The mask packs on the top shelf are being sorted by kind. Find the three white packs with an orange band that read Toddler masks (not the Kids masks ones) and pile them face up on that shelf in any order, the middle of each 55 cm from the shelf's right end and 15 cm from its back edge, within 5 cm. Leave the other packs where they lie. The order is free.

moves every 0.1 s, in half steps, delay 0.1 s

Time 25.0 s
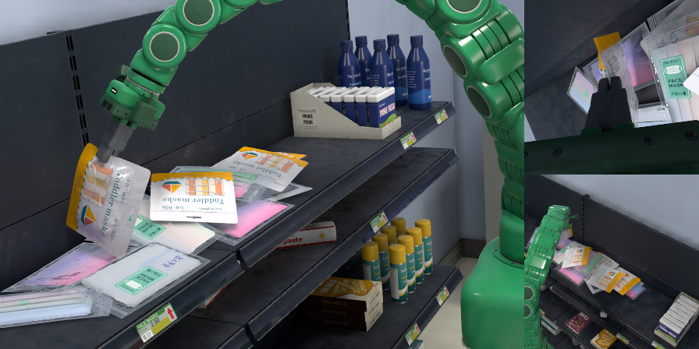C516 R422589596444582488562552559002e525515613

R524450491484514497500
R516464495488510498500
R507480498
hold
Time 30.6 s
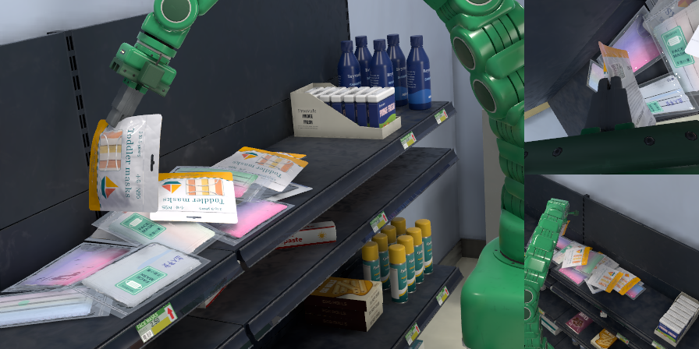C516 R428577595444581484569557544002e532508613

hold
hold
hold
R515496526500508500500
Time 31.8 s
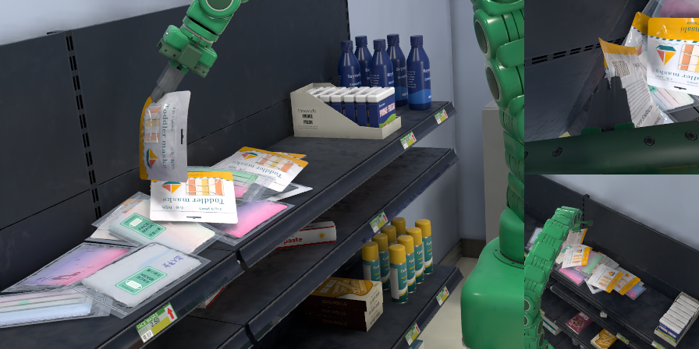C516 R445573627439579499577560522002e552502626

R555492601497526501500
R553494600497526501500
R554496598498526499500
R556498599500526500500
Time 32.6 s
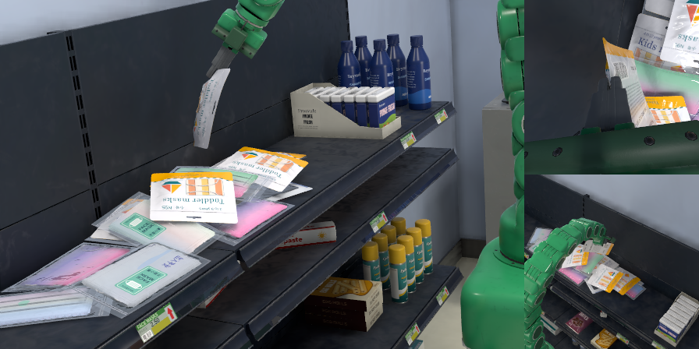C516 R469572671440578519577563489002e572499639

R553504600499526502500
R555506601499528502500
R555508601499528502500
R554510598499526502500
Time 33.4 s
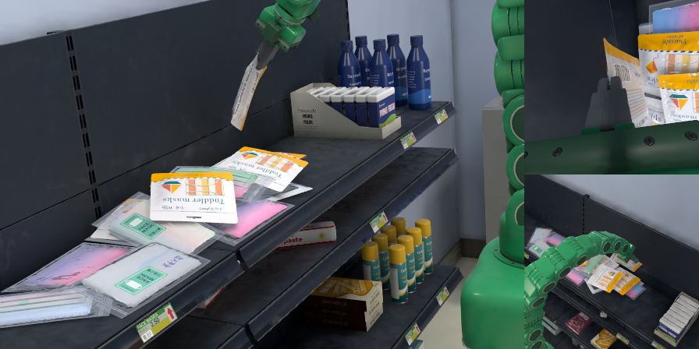C516 R492576715448577538565564459002e580502653

R555514601500526500500
R556516599499526502500
R555520594499526502500
R554528585499526502500
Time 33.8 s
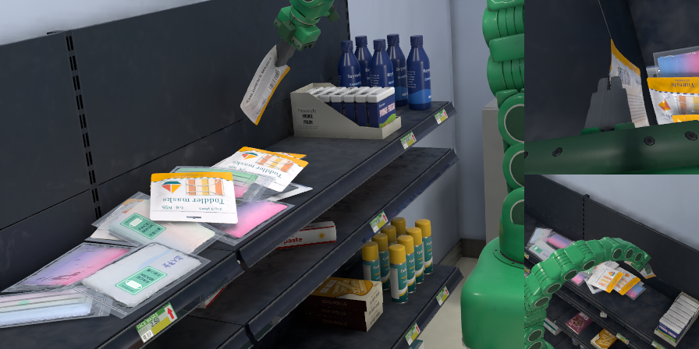C516 R504579737455577546555564446002e581504662

R550542570499524502500e487518527
R543558535e492520516
R536572506e502522507
R535576484e508522501
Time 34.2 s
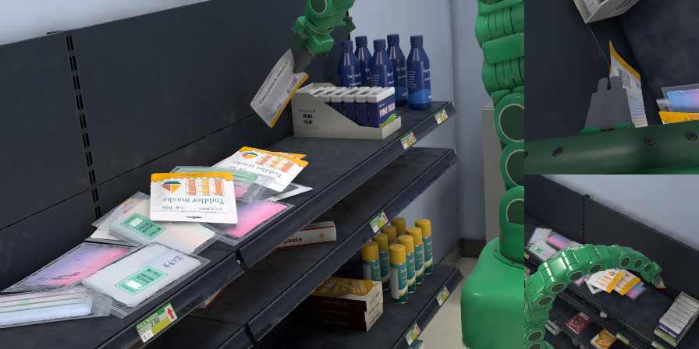C516 R515588751462576552545565438002e580508669

R538570475e514520496
R542562468e520516492
R545554467e523512489
R545552467e522512491
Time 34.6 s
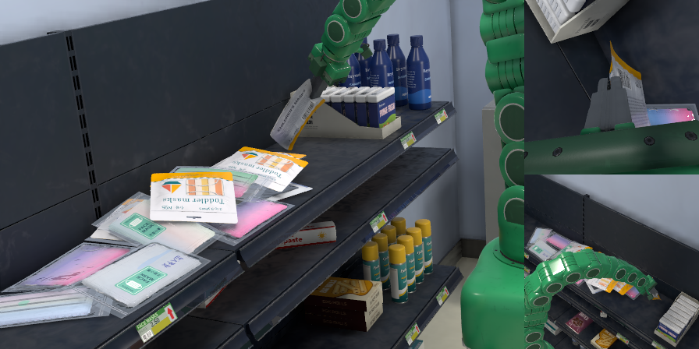C516 R523603746462576553545565439002e583512667

R542550470e520514492
R536550474e512516496
R528546480e506516500
R525550481
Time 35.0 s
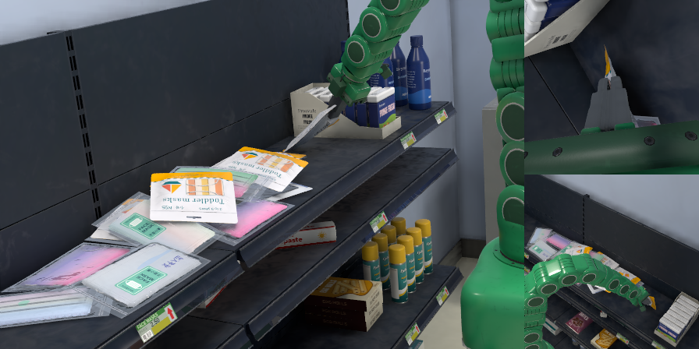C516 R532615740462576552545565439002e587516665

R522550484
R519544487
R515536488
R508520494
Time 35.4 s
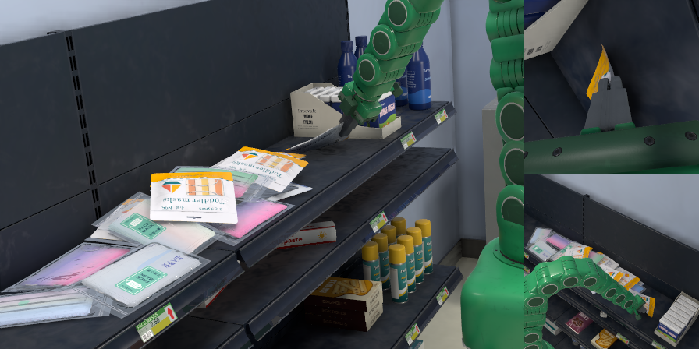C516 R537626736462576552545565438002e587520667

R503506499
hold
R500498500
hold
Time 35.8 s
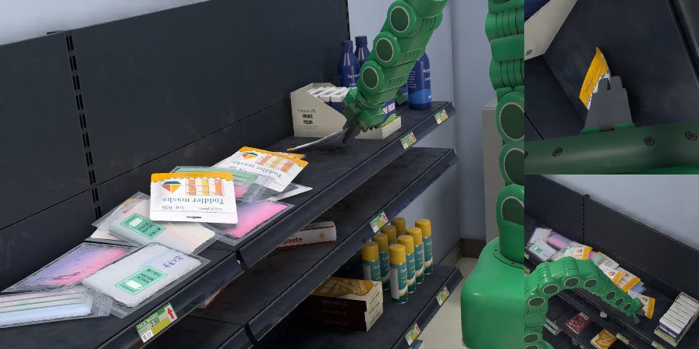C516 R538628735462576552545564438002e587522668

hold
hold
hold
hold
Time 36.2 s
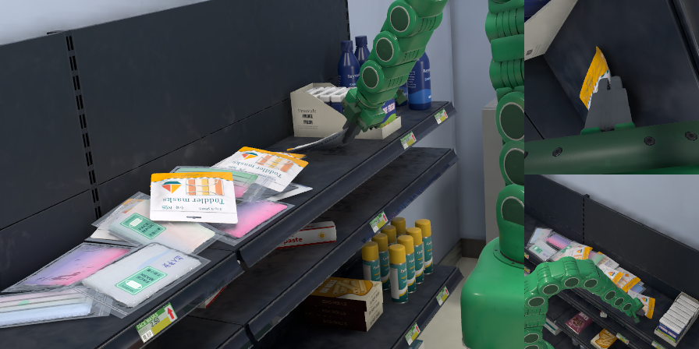C516 R538628735462576552545564438002e587522668

hold
hold
hold
hold
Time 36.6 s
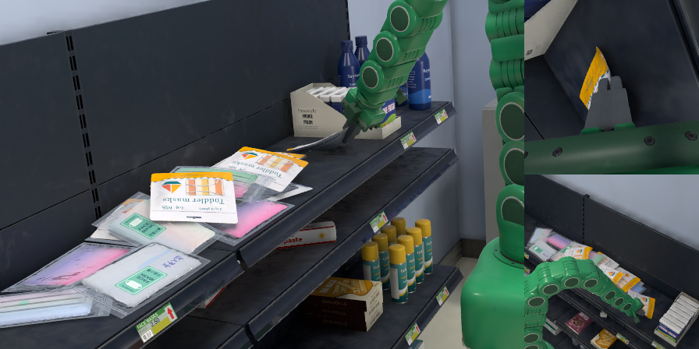C516 R538628735462576552545564438002e587522668

hold
hold
hold
hold
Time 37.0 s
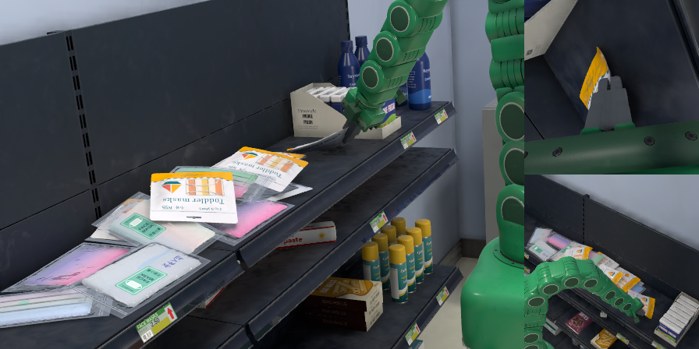C516 R538628735462576552545564438002e587522668

hold
R500492513500514500500
R502488526500526500500
R501492530500530500500
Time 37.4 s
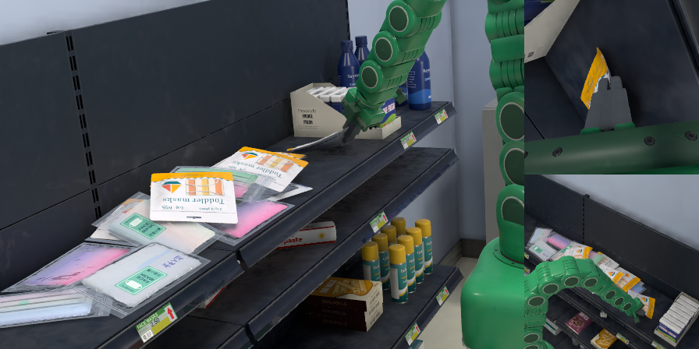C516 R539628736464577553543564436002e585521667

R501502528498530499500
R501510523498526499500
R500514519499522497500
R501510511
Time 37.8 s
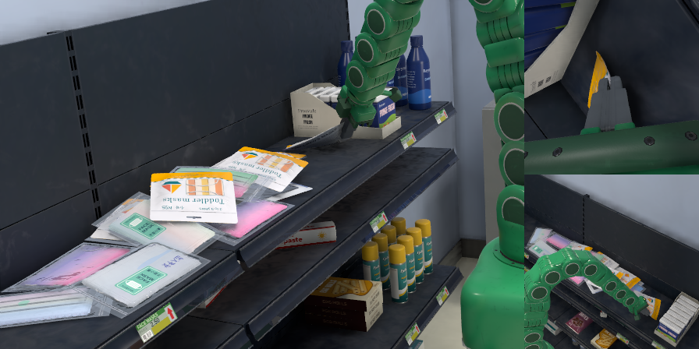C516 R539628743476577559528563428002e571522664

R501502503500504500500
hold
hold
hold
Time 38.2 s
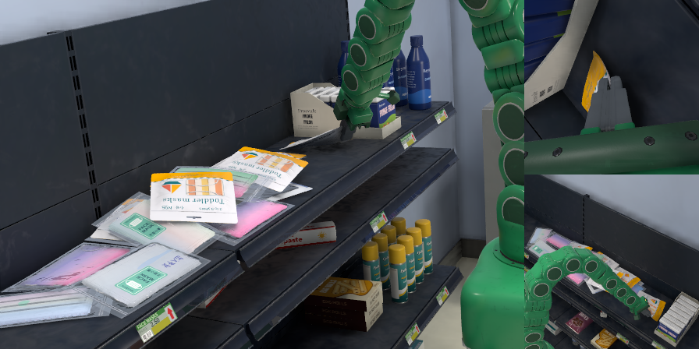C516 R539629744480578560524563426002e566524663

hold
hold
hold
hold
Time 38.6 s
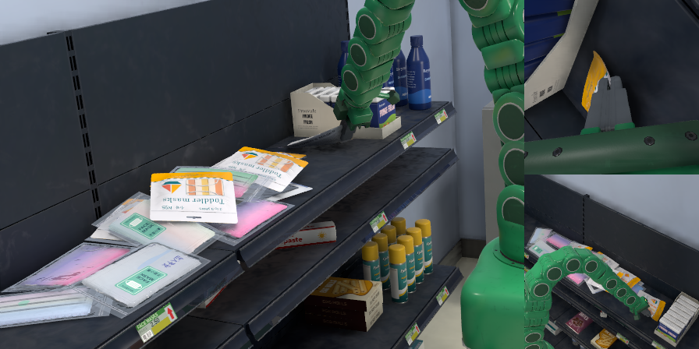C516 R539629744480578560524563426002e566524663

hold
R500498500500500500534
hold
R503496497
